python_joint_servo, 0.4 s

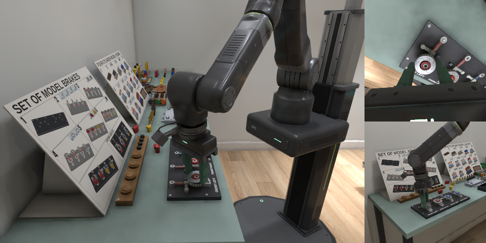R joints -24 52 76 1 59 8, 572 165 49, -12 -3 -99, 27 -96 0, 45. Torso joints 472. Base. Camera 825 612 405, -40 -83 -38, -90 43 0
arm.servo_j([-0.426, 0.911, 1.327, 0.022, 1.025, 0.144])
arm.gripper.move(0.045)
torso.move(0.472)
base.move(0.000, 0.000, 0.000)

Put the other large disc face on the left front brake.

arm.servo_j([-0.427, 0.904, 1.353, 0.019, 0.999, 0.147])
arm.gripper.move(0.035)
